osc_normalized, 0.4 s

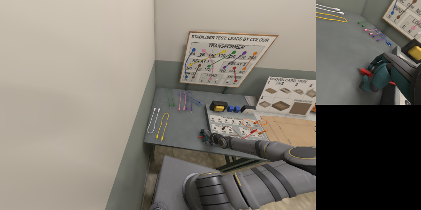R 405 -52 7, -6 22 -97, 97 25 0, 13, tips 14 21 91, 14 57 92, 6 37 62. Base. Camera 14 178 765, 62 17 -77, 26 -97 0

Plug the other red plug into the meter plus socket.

[0.005, 0.002, -0.010, 0.000, 0.000, 0.000, 0.66, 0.000, 0.000, 0.000, 0.000, 0.000, 0.000, 0.000, 0.000, 0.000, 0.000, 0.000, 0.000]
